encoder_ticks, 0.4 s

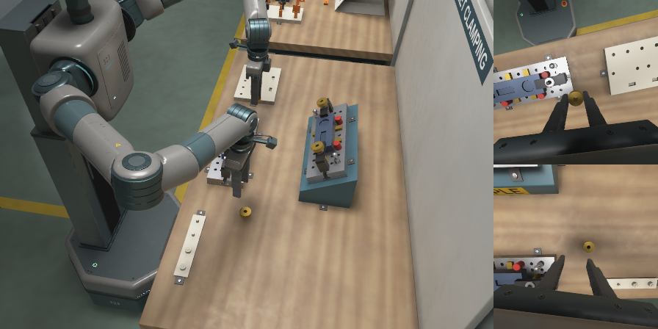R joints 99 44 -104 112 -87 80 -103, 559 -224 939, -1 0 -100, -17 -99 0, 53. L joints 108 37 -111 115 -81 75 70, 542 170 969, 0 0 -100, 7 100 0, 35. Torso joints 698. Base. Camera 720 -1077 1936, -11 68 -72, 98 17 1
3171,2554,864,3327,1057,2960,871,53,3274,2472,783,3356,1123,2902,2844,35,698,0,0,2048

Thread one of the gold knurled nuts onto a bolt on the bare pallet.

3134,2587,852,3279,1022,2934,689,53,3307,2429,781,3395,1149,2886,3370,25,699,0,0,2048
